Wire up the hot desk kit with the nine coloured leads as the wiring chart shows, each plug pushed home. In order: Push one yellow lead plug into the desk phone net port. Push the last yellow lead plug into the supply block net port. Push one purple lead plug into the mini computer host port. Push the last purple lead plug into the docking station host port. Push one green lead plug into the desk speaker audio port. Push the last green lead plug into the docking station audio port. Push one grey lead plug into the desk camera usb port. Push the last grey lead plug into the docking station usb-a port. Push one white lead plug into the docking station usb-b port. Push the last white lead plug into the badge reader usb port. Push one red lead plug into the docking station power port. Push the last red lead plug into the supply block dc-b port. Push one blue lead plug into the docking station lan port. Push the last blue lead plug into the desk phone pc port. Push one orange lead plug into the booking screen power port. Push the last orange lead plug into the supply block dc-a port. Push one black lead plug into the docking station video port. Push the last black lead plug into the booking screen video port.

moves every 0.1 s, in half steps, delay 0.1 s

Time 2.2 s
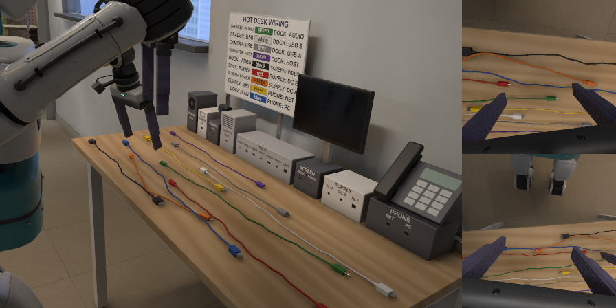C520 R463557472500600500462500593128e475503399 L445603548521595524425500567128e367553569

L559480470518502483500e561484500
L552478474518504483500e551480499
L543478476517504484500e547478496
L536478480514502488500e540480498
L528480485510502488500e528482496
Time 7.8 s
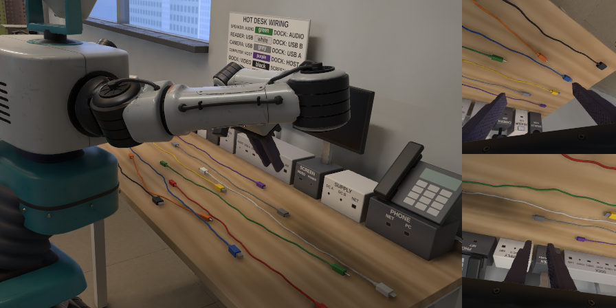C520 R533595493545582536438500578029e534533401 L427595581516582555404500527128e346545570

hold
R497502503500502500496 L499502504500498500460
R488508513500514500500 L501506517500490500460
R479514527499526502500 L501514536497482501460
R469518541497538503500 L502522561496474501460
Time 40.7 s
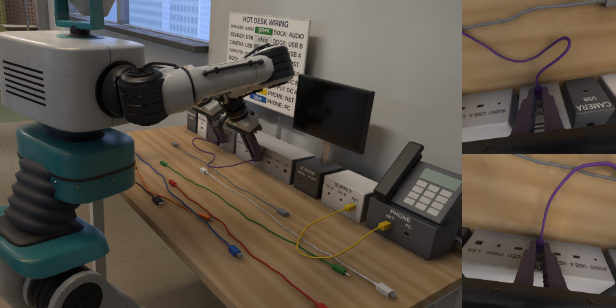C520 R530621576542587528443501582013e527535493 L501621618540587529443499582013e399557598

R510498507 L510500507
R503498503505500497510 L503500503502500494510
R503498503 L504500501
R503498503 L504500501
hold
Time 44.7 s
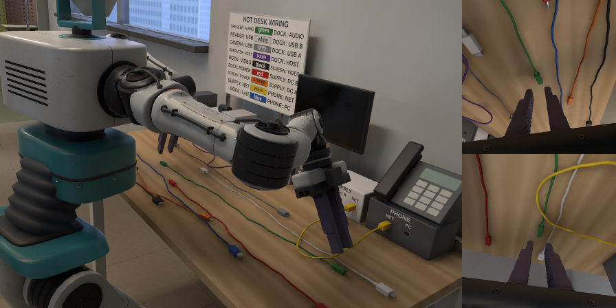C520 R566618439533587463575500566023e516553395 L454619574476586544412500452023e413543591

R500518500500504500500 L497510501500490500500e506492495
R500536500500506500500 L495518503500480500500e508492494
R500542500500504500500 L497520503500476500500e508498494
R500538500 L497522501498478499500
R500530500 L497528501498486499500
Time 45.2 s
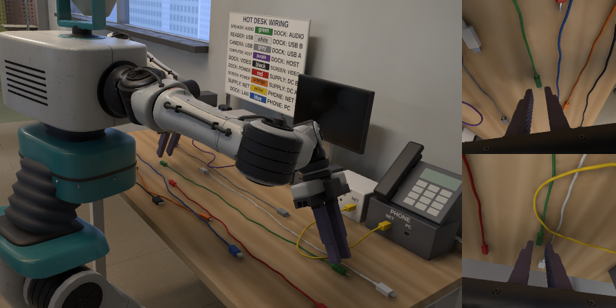C520 R566628439532587461577500563023e518552397 L453624575469587539422500438023e415542589

R499518502 L500534500
R499510502 L500530500
R500506500 L500520500
L500512500
hold
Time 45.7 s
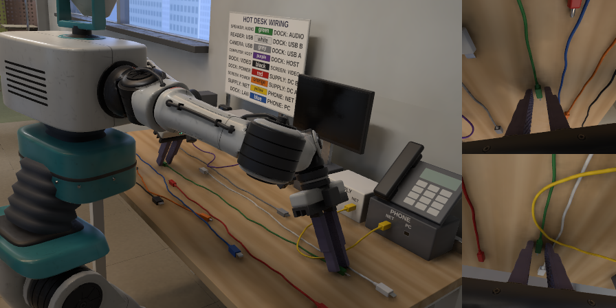C520 R566630439532587461577500564023e519552397 L453630575469587539422500437023e416547589

L500502500
R500500500500500500477 L500500500500500500477
L500500500
hold
hold
hold
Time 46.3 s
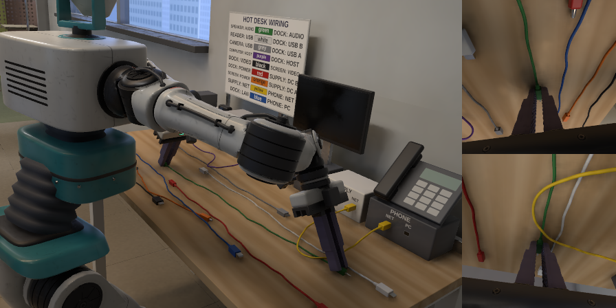C520 R566630439532587462577500564011e519552397 L453630575469587539422500437011e416547589

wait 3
R500482506500498500500 L508482502500502500500
R502462515500496500500 L515462507500506500500
R498450535500488500500 L517450518500514500500
R489444555500480500500 L518448529502520501500
R478442577500476500500 L517448539502526501500
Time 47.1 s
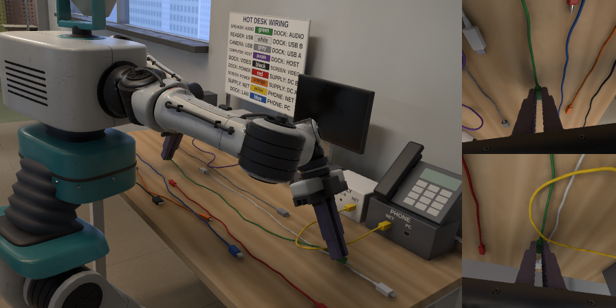C520 R565621445535587464573500569011e520551399 L456621577472587541418500443011e415541590

R469446593500474500500 L513450546500528500500
R462454603497474501500 L509456551500530500500e463462518
R457462606499474502500 L506462556500530500500e461466517
R456468608502474501500 L503468559500528500500e454472519
R454474607502474501500 L500472561500528500500
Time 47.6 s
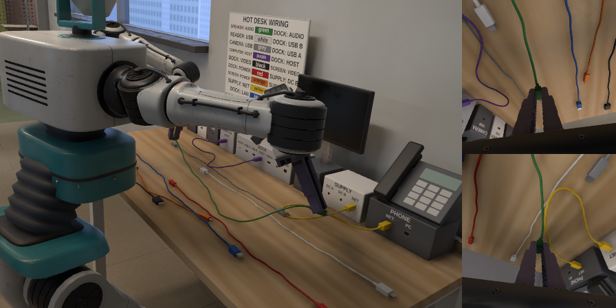C520 R556608471542587473553500585011e533542417 L459609591484587547405500468011e404532595

R452480607500474500500 L499478565500530500500
R452484609500474500500 L496482566500530500500
R449488610501472503500 L496484568502530501500
R450492608501472503500e508472603 L496488568502530501500
R452494609502474501500e499472606 L494492565500528500500
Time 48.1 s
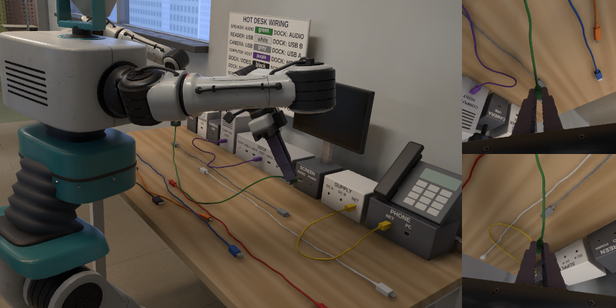C520 R541603505548586486528500596011e539533446 L458604611499587550400500499011e389529600

R451496610502474501500 L492494567501528498500
R449498610502472501500 L493498569501530498500
R450502608500472500500 L494500567500530500500
R452506609502472501500 L492504567500530500500
R451506610502472501500 L492508567500530500500e453508504
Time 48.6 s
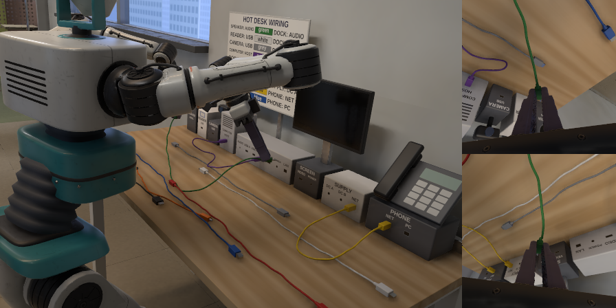C520 R529603532550586497505501600011e535530475 L457603628512587548403500524011e374532603

R451508610502472501500 L494510567500530500500
R454512609502472501500 L496512568502530501500
R456518610502472501500 L494516565502528501500
R457520610502472501500 L496518566501528498500
R460526609502472501500 L497522564501530498500
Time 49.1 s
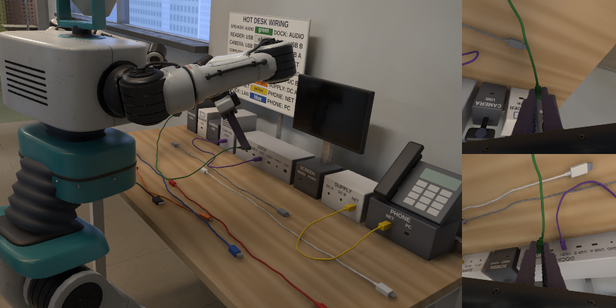C520 R516607562549587509480501598011e523533497 L455607646524587543413500550011e366536604

R464530608503472499500 L499526563500530500500
R472534598503472499500 L503532559502530501500
R480538586503472499500 L506536556502530501500
R489536570502472501500 L508538549500530500500
R496534553502474501500 L510538541501528498500
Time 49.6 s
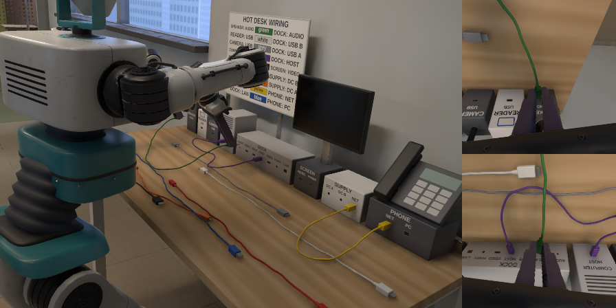C520 R507617591544587523453501588011e512541511 L456616664537587533433500574011e368544605

R502528534502480501500 L510532528503522499500
R504520520503486499500 L507522517502516501500
R503510509 L504510508502508501500
R504504501500498500500
hold
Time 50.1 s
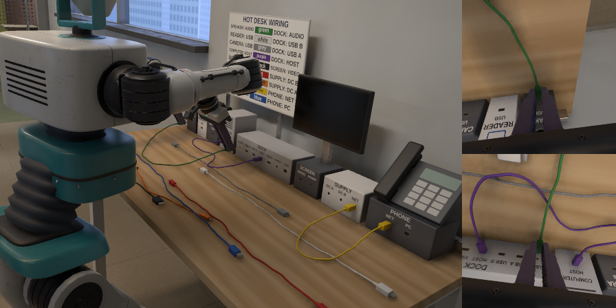C520 R507621596541586529443500582011e511544511 L458622669541587529443500582011e371549605

hold
R506498506 L506500502
R511498512 L514500502499502502500
R511500512 L514500502
R510500507 L509500505
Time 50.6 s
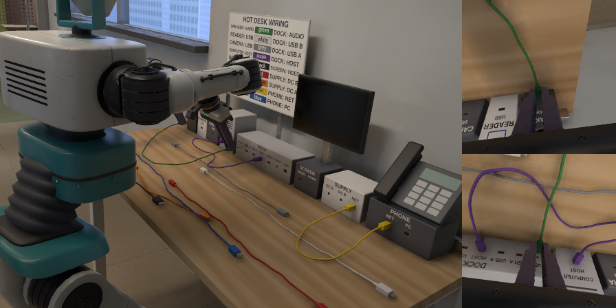C520 R509621598541587528443500582011e510544512 L460622669541587528443500582011e374550604

R509500505 L506500506
R510500507 L510500507
R514500510 L516500509
R521500515501500496500 L522500515501498498500
R526500518504500495500 L527502521504498495500e530502497
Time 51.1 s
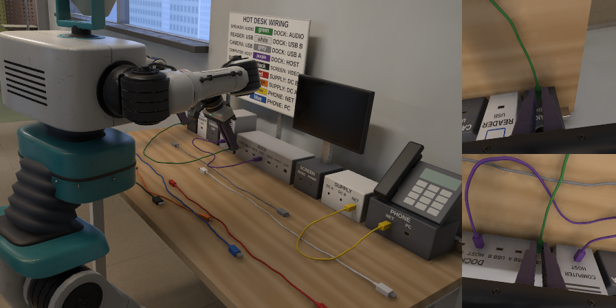C520 R511621599541587528443500582011e509545513 L462621670540587528443500582011e380551604

R526500518 L524502518
R526500518 L522502517504500495500
hold
hold
R510500507 L508500507
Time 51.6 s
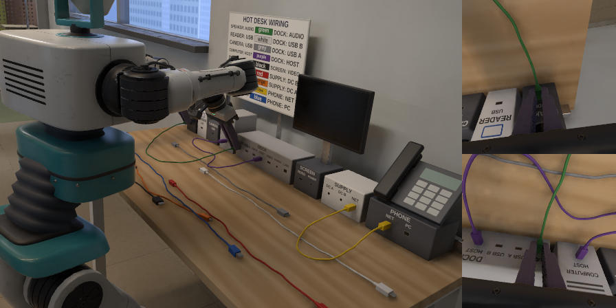C520 R513621601541587528443501582011e509545513 L464621672541587528443500582011e382551603

R503498503506500495510 L503500503504500495510
R503498503 L501500503503500497500
R503498503
hold
hold
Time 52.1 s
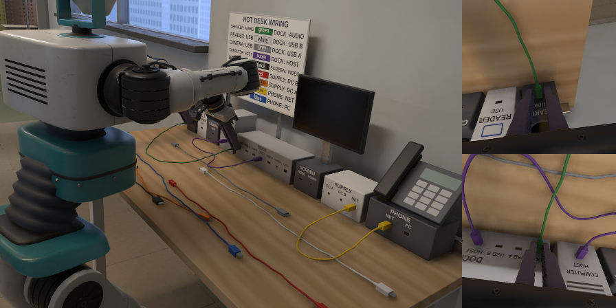C520 R513621601542586529443500582021e510545513 L464621672542586529443500582021e380550604

hold
R496498499 L498496499
R494482494500502500500 L494482494500496500500
R492466485500508500500 L489464488500490500500
R495456463500520500500 L484454476500478500500
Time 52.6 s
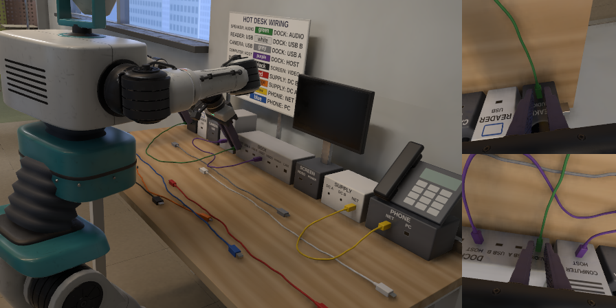C520 R512617599544585529445500584021e510542512 L463617671541586531440500580021e376548604

R503454436498530499506 L482454465500462500506
R515460412497538501500 L485460454499454502500e482446497
R524470394499542502500 L487470446497450501500
R533480387499544502500 L489480440498446499500
R535486385497544501500e539476454 L490486436498446499500
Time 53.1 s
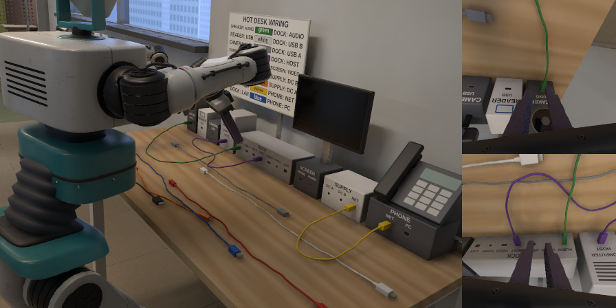C520 R516608575550586513477499597027e519535503 L459608657525586545412500548027e372536604

R537494386498544499500 L492496437497448501500
R540500385498546499500 L495504436497448501500
R540506385497546501500 L497512436500446500500
R542508385497544501500 L499514437500446500500
R544512386497544501500 L499520437498448499500e567500487
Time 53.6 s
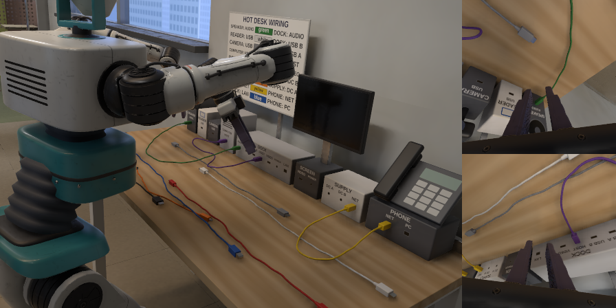C520 R526607547551586493514499599027e530533487 L457609642503586551400500505027e384533602

R544514386497544501500 L500526439498448499500
R541518387499544502500 L498532445498448499500
R542520392500544500500 L498536451498450499500
R539522401498544499500 L500530466499460502500
R534524412497544501500 L500524481500472500500
